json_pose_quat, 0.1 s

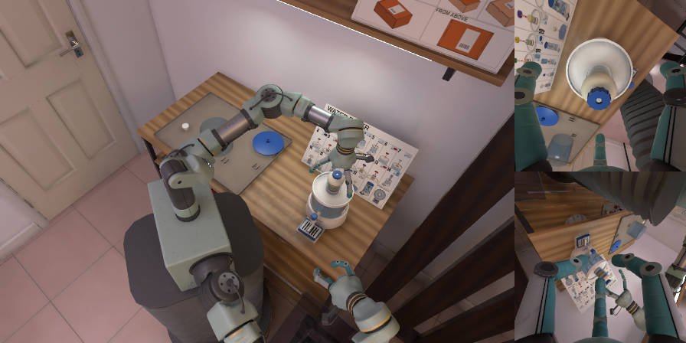R 355 -250 298, -1 77 -64, -1 64 77, 40, tips 0 -28 147, 24 14 147, -24 14 147. L 567 70 266, 0 0 -100, -4 -100 0, 142, tips 0 94 140, 81 -47 140, -80 -46 140. Base. Camera 57 -494 1268, 20 55 -81, 94 -35 -2
{"right": {"position": [0.355, -0.250, 0.298], "rotation": [0.004, 0.005, -0.906, -0.422], "gripper": 0.040, "thumb": [0.000, -0.028, 0.147], "index": [0.024, 0.014, 0.147], "middle": [-0.024, 0.014, 0.147]}, "left": {"position": [0.567, 0.070, 0.266], "rotation": [0.001, 1.000, -0.019, 0.000], "gripper": 0.142, "thumb": [0.000, 0.094, 0.140], "index": [0.081, -0.047, 0.140], "middle": [-0.080, -0.046, 0.140]}, "base": [0.000, 0.000, 0.000]}

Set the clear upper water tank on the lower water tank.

{"right": {"thumb": [0.000, -0.029, 0.147], "middle": [-0.025, 0.014, 0.147]}, "left": {"position": [0.567, 0.070, 0.270], "thumb": [0.000, 0.093, 0.140]}}
